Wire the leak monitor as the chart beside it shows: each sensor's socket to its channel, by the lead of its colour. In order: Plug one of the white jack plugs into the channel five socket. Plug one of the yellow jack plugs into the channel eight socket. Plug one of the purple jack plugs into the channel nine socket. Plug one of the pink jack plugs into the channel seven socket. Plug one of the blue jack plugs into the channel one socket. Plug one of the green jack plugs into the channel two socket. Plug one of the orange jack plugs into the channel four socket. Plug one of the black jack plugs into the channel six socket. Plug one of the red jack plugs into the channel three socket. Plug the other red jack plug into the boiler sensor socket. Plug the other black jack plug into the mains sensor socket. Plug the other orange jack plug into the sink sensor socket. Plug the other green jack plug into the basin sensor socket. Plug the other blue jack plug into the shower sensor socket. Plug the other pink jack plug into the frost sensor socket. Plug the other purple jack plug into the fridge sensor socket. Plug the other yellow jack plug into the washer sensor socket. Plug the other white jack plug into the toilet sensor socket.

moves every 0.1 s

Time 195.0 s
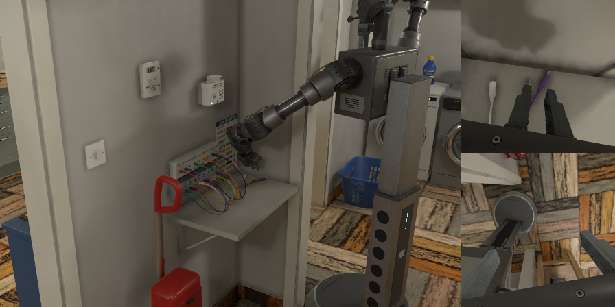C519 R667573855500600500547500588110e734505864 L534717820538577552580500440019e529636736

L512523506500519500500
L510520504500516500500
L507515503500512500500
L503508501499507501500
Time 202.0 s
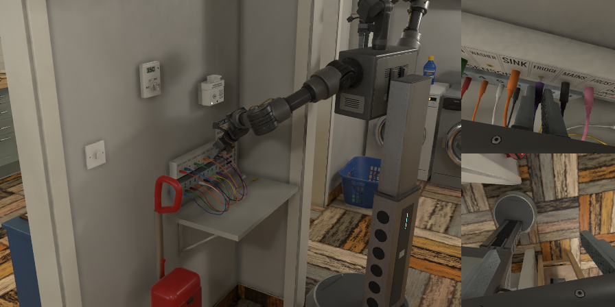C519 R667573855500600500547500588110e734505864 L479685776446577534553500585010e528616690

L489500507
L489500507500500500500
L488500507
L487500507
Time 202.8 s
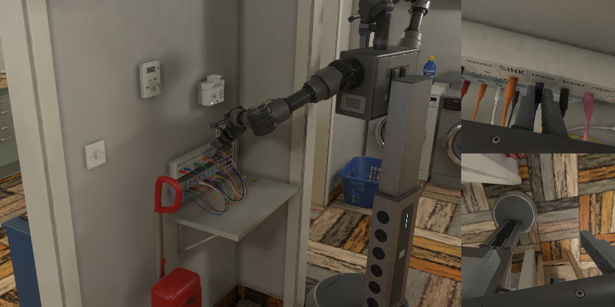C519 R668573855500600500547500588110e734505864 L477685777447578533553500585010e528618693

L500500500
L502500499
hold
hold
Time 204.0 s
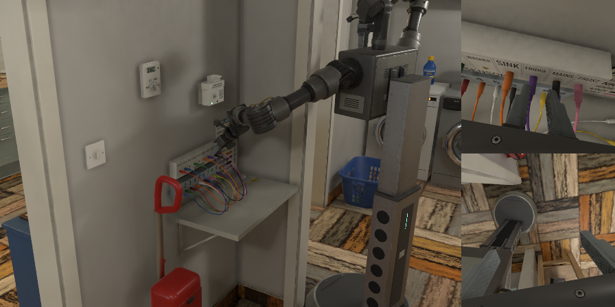C519 R666573856500600500547500588110e734505864 L482681777448577537557500582022e528615690

L538499517500517500500
L543505521500520500500
L542506522501521500503
L540508522501520500500
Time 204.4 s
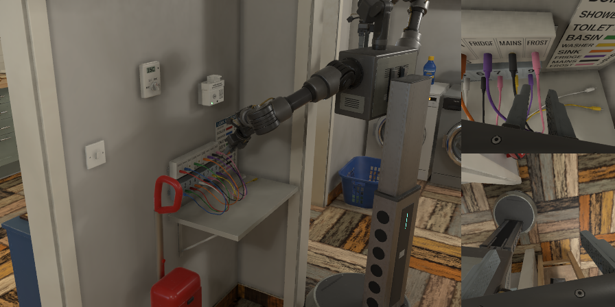C519 R667573855500600500547500588110e734505864 L499682785459577550578500563025e529615688

L538511523500520500500
L535514523500520500500
L532516524500521500500e500513511
L528520524500521500500
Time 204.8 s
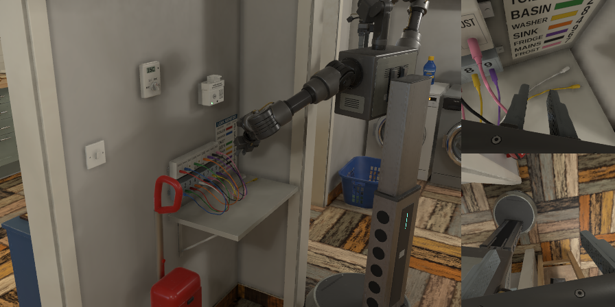C519 R667573855500600500547500588110e734505864 L514688794475577559592501539025e530620690

L525524525500521499500
L521528525500520499500
L518531526500520500500
L515533526500520500500
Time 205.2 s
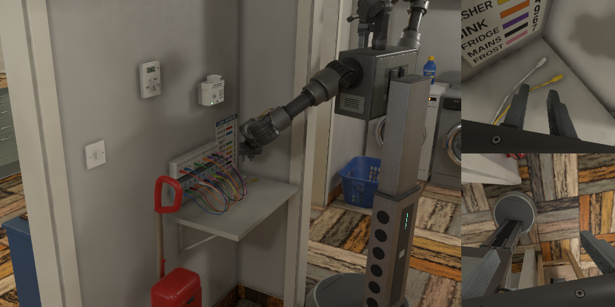C519 R667573855500600500547500588110e734505864 L522700805493577564599500511025e531629699

L514535526500521500500
L513535526500521500500
L513536525500520500500
L513536523500520500500
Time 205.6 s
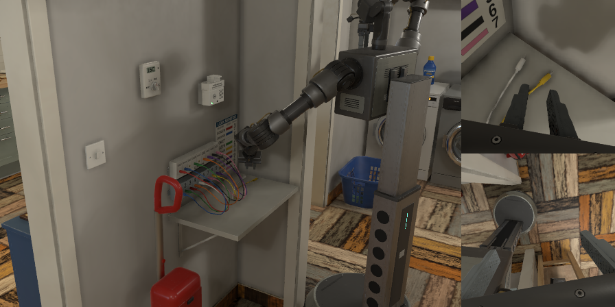C519 R667573855500600500547500588110e734505864 L527715815511577563598500482025e532638713

L512536521500519500500
L509531517500517500500
L507525512500513500500
L504514506
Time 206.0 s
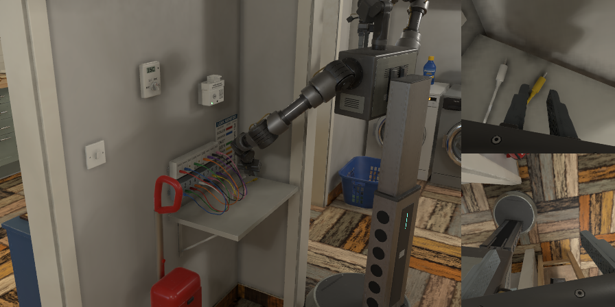C519 R667573856500600500547500588110e734505864 L531727821525576560592500461025e534643729

L502505501499502500500
hold
hold
hold
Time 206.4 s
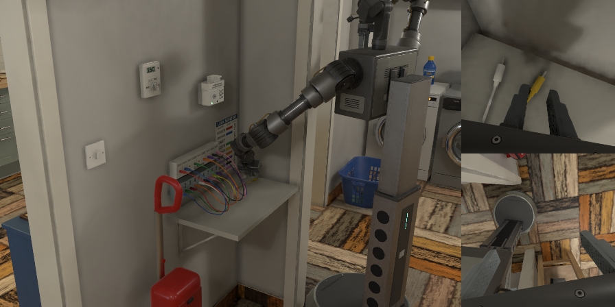C519 R667573855500600500547500588110e734505864 L531727821525577559592500461025e534643731

L502507506
L504513511
L505515512
L503513509500500501500
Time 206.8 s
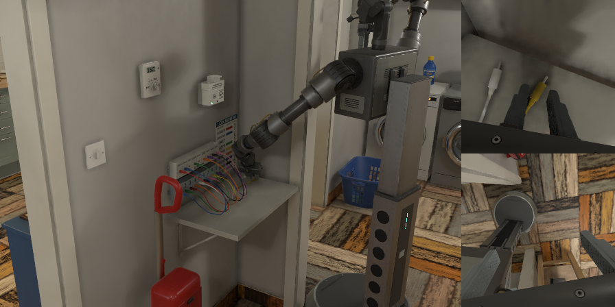C519 R667573856500600500547500588110e734505864 L533732825525577559592500461025e536645735

L502509506
L501505503
L500502501
hold
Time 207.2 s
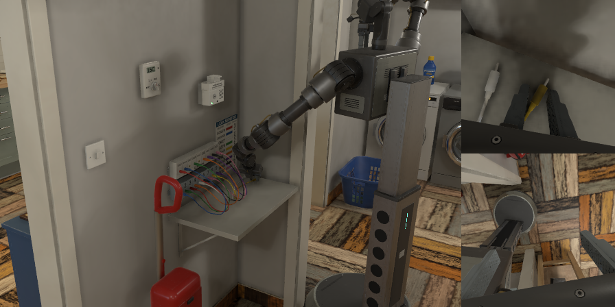C519 R667573855500600500547500588110e734505864 L533734826525577559592500461025e537646738

hold
L500500500500500500474
hold
hold
hold
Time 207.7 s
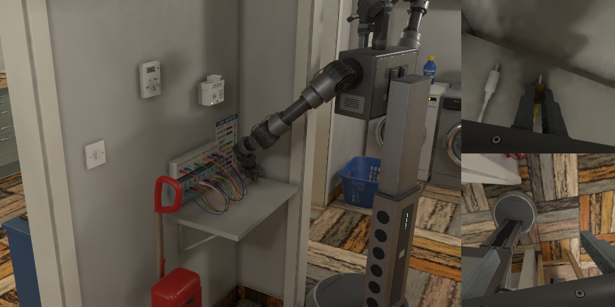C519 R667573855500600500547500588110e734505864 L533734826525577559592500461010e537646738

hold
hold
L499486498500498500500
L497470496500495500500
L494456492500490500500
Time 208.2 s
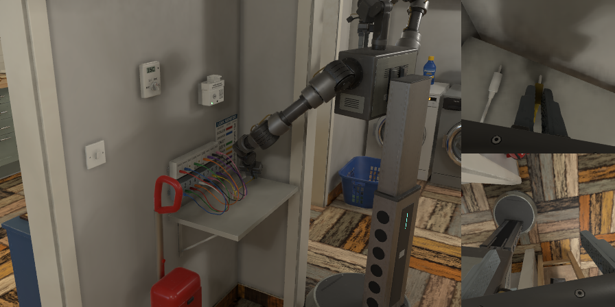C519 R667573856500600500547500588110e734505864 L533729826523577559593500464010e536645733

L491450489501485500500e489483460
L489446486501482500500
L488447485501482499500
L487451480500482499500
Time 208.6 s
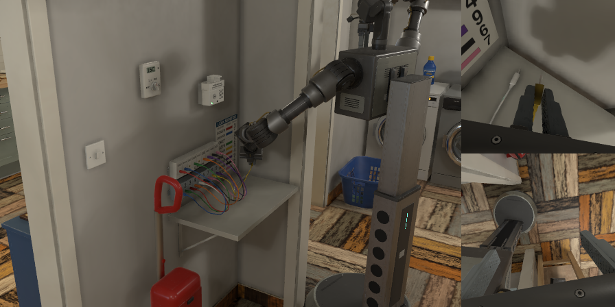C519 R667573855500600500547500588110e734505864 L528708820509577564599501486012e531638717

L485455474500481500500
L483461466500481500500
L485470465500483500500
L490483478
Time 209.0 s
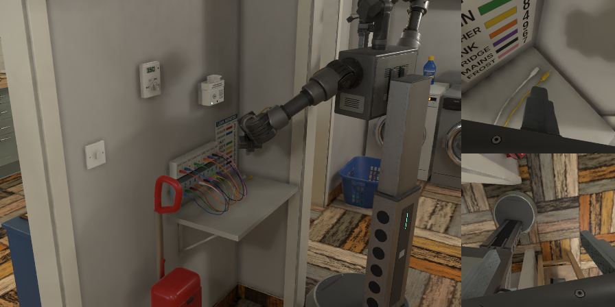C519 R667573856500600500547500588110e734505864 L522692808492577563599501512000e529628702

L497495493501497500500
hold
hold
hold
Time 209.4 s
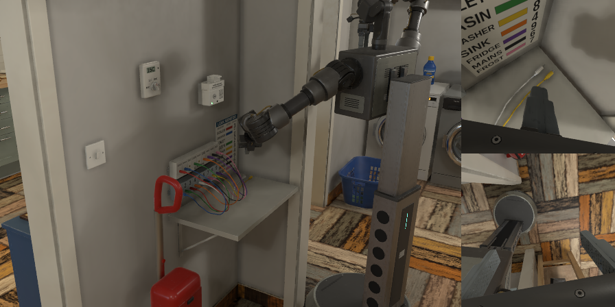C519 R667573856500600500547500588110e734505864 L521690806490576564599501515000e529627700

hold
hold
L501510507500505500510
L502522515500510500520
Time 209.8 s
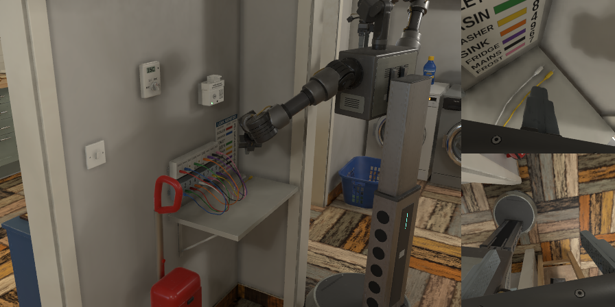C519 R667573855500600500547500588110e734505864 L521692807492576564599501512000e529628701

L503534523500514500500
L503540526500516500519
L503542528500518500500
L503542527500518500500
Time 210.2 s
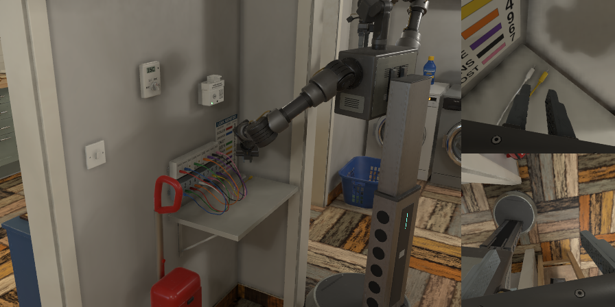C519 R667573856500600500547500588110e734505864 L522707817506576564600500490022e531636714

L505541526500518500500
L506541523500518500500
L506536519499515500500
L504528514499511500500
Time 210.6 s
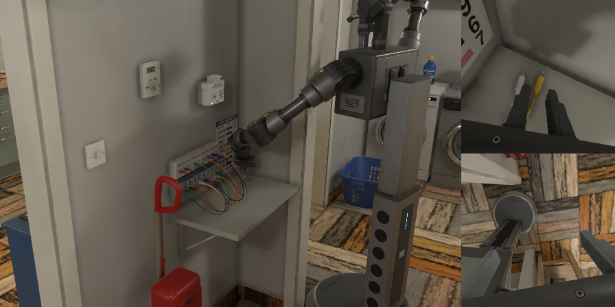C519 R667573855500600500547500588110e734505864 L525723827522576561594500466022e533642734

L502515506499506501500
L501505501500502501500
L500501498
hold
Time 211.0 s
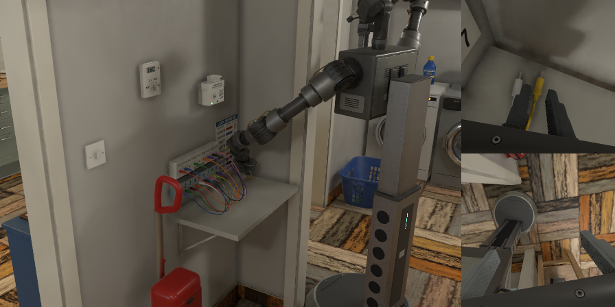C519 R667573856500600500547500588110e734505864 L526727828525576560592500461022e534642740

hold
L502507504
L505514507
L507516509
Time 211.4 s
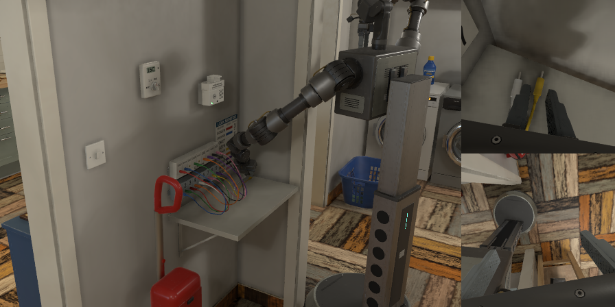C519 R667573855500600500547500588110e734505864 L526730829525576560592500462022e535643742

L505513507
L503508506
L501504503
hold
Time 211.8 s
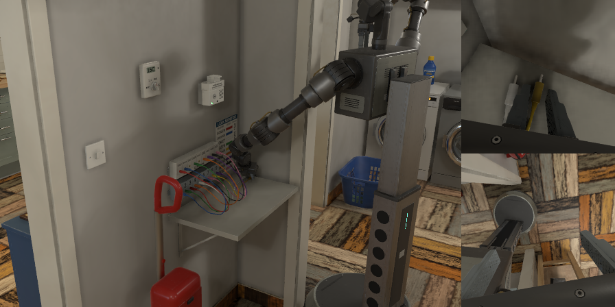C519 R667573855500600500547500588110e734505864 L528734832525576560592500462022e537645747

L500501500
L500500500500500500478
L500500500
hold
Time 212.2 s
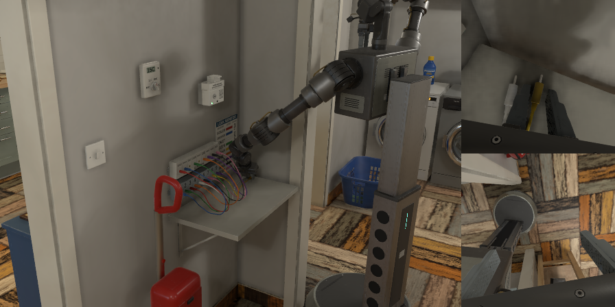C519 R667573855500600500547500588110e734505864 L528734832525576560592500462020e538645747

hold
hold
hold
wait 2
L500486497500498500500
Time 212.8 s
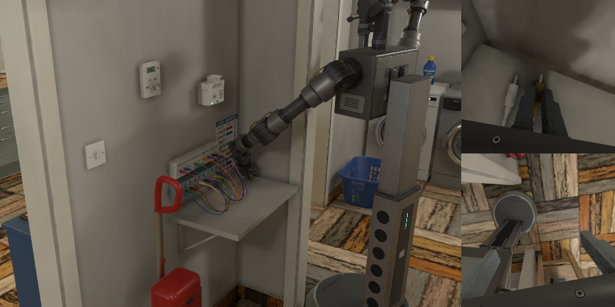C519 R667573855500600500547500588110e734505864 L528734832525576560592500462010e538645747

L499470494500495500500
L498457489500490500500
L498450485500485500500e489488450
L497447481500483499500
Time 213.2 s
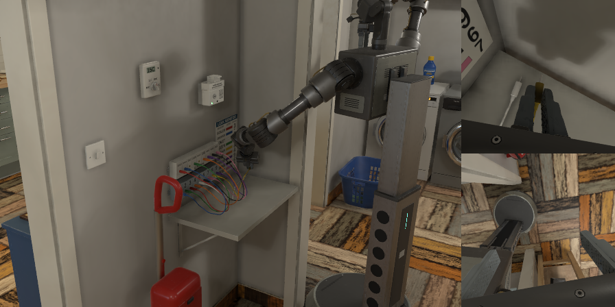C519 R667573855500600500547500588110e734505864 L527719828516577562597500474010e533642730

L496447480501482499500
L493449476501481500500
L491454470500481500500
L488461462500481499500
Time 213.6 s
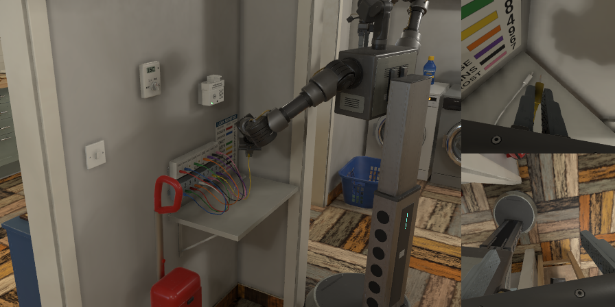C519 R667573856500600500547500588110e734505864 L523696816497577564600500504010e530635712

L486467457500482499500
L483473452500482500500
L481478450500482500500
L478482449500482500500
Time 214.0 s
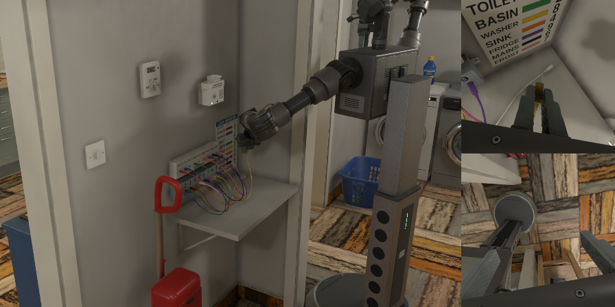C519 R667573855500600500547500588110e734505864 L516685797482577561596500529010e530623694

L475484449500482500500
L472487450500482500500
L468490450500481500500
L464494452500481500500
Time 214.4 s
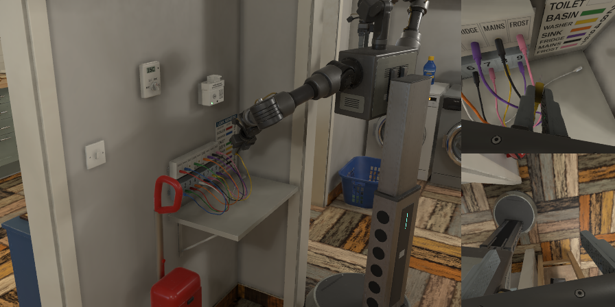C519 R667573855500600500547500588110e734505864 L504680777467577555585500552010e531607680

L462496454500482500500
L460498456500482500500
L459501458500482501500
L457506468499482501500
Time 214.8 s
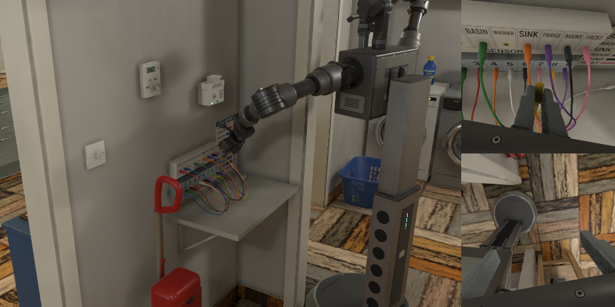C519 R667573855500600500547500588110e734505864 L487680760454576545569500572010e532596675

L456510479499482500500
L461513494500484500500e496526513
L471513505500488500500
L484508507500493500500
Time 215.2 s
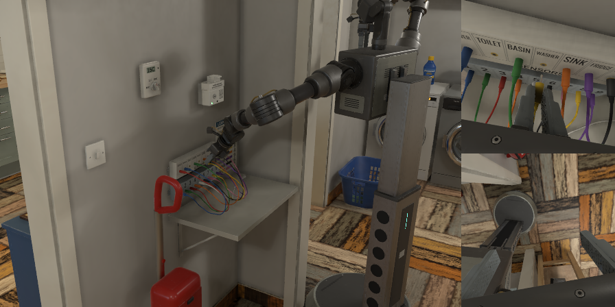C519 R667573855500600500547500588110e734505864 L473685758446577535554499584010e531604679

L495503504
hold
hold
hold
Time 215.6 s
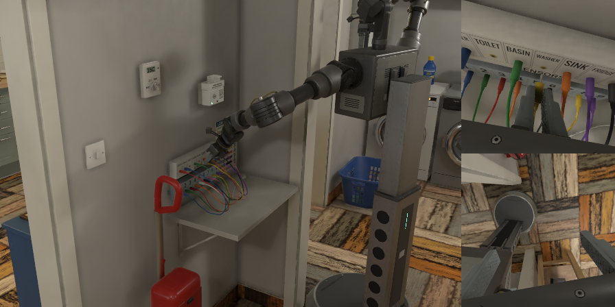C519 R667573855500600500547500588110e734505864 L473685759446577534553499585010e531606680

hold
hold
L497499502
L495498504
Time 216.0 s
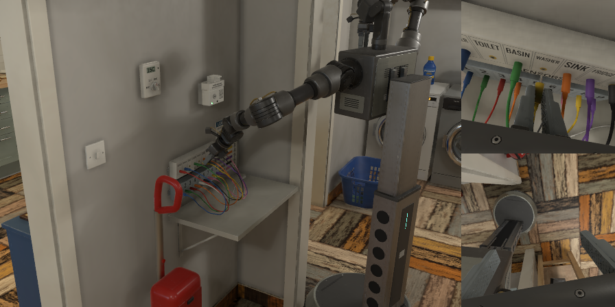C519 R667573855500600500547500588110e734505864 L472685759446577534553499585010e531606680

L494498505
L493499505
L491500506
L490500506
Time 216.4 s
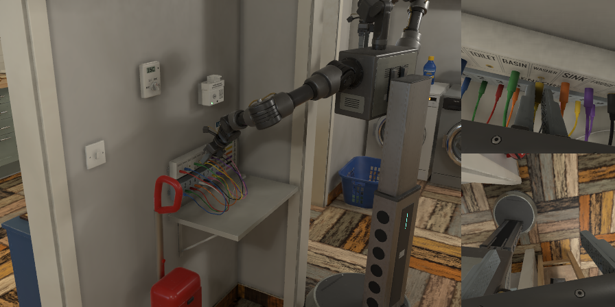C519 R667573855500600500547500588110e734505864 L469685761446577534553499585010e530609682

L489500507
L489500507500500501500
L488500507
L487500507
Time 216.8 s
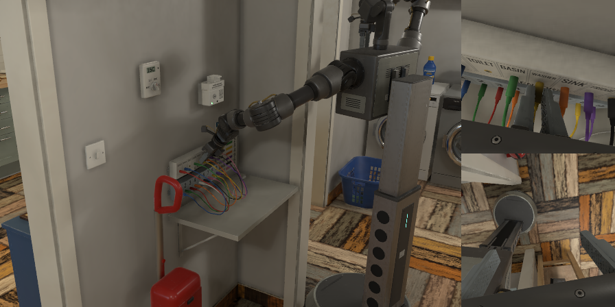C519 R668573855500600500547500588110e734505864 L467685762446578533553500585010e530611684

L488500507
hold
L493499504
L497499502
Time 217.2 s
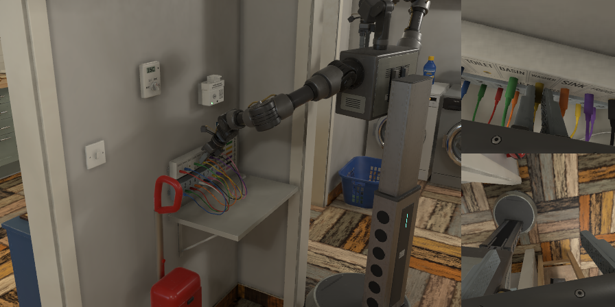C519 R668573855500600500547500588110e734505864 L467685762446578533553500585010e529611685

L500499501
L501499499
hold
hold
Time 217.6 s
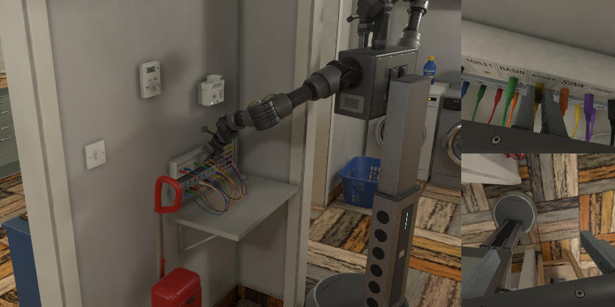C519 R667573856500600500547500588110e734505864 L467685762446577534553500585010e530610684

hold
R500500500 L501499500
hold
L501499499500500500511
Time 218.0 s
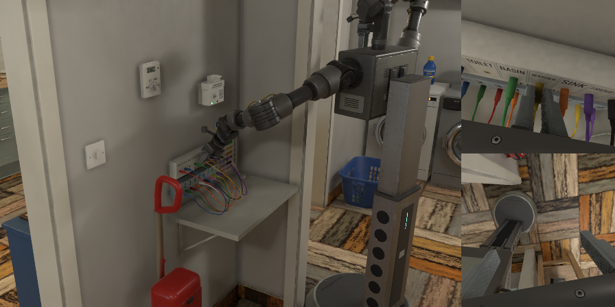C519 R666573855500600500547500588110e734505864 L467685762446577534553500585010e530610683

L501499500
hold
L501500500
L505496501500501500500
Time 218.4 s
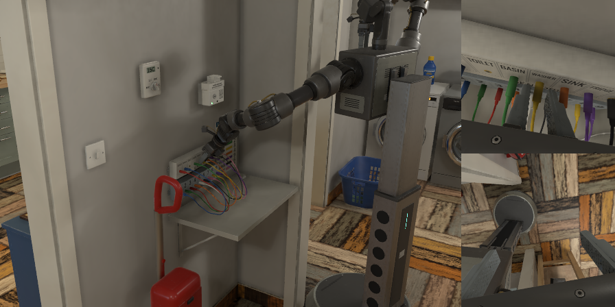C519 R667573855500600500547500588110e734505864 L468685762446577534553500585021e530610683

L513487502500503500500
L525484509500506500500
L539492520500511500500
L549502530500515500503
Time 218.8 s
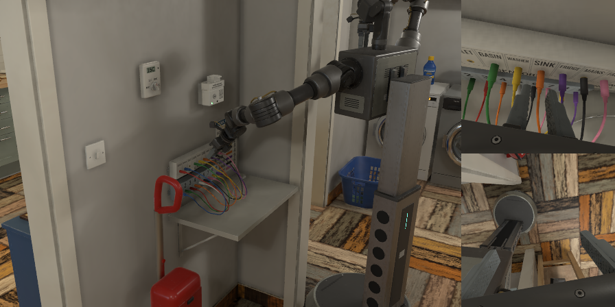C519 R667573855500600500547500588110e734505864 L480681767450577540562500579021e530606681

L551506533500517500500
L549508534500517500500
L548511535500517500500
L544515537500517500500
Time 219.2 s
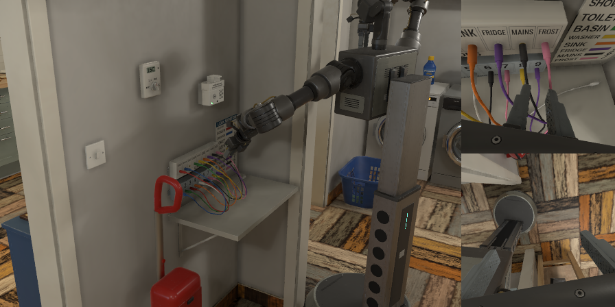C519 R667573855500600500547500588110e734505864 L498684779459577549577501564021e531612683

L540520540501518500500e501529519
L533525543501519500500
L525529544500518500500
L519533545500518500500
